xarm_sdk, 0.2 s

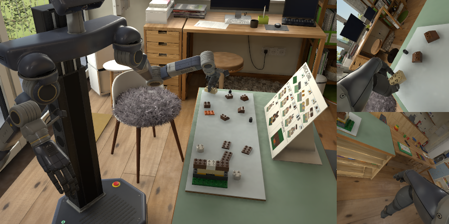R 335 -328 895, 0 0 -100, 100 1 0, 96, tips 15 -12 123, 21 106 124, 4 106 125, -13 107 122, -28 104 102. L 241 646 812, -19 -1 -98, 11 -99 -1, 14, tips 15 -26 124, 15 -67 125, 7 -43 69, -10 -40 60, -21 -40 55. Base. Camera 1083 -692 1601, -56 65 -51, 76 65 0
right.set_servo_cartesian([334.7, -328.2, 895.0, -179.9, 0.1, 90.4])
right.set_gripper_position(850)
right.move_thumb(15.0, -12.0, 123.1)
right.move_index(21.1, 105.6, 124.2)
right.move_middle(4.0, 106.3, 125.3)
right.move_ring(-12.5, 106.7, 121.6)
right.move_little(-28.1, 104.4, 102.2)
left.set_servo_cartesian([241.2, 646.2, 811.7, -179.6, 10.7, 6.4])
left.set_gripper_position(127)
left.move_thumb(15.1, -25.6, 124.4)
left.move_index(14.7, -66.6, 125.3)
left.move_middle(6.6, -43.3, 68.5)
left.move_ring(-9.6, -40.3, 60.4)
left.move_little(-20.9, -40.0, 54.6)
base.move(0.0, 0.0, 0.0)

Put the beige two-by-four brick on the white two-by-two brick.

right.set_servo_cartesian([334.6, -328.2, 894.9, -179.9, 0.1, 90.4])
left.set_servo_cartesian([262.5, 613.7, 829.0, -179.7, 10.7, -1.1])
left.set_gripper_position(3)
left.move_thumb(16.2, -43.3, 120.1)
left.move_index(17.3, -49.9, 120.5)
left.move_middle(6.6, -43.3, 66.5)
left.move_ring(-9.7, -40.4, 58.2)
left.move_little(-20.9, -40.0, 53.1)
base.move(0.0, 0.1, 0.0)
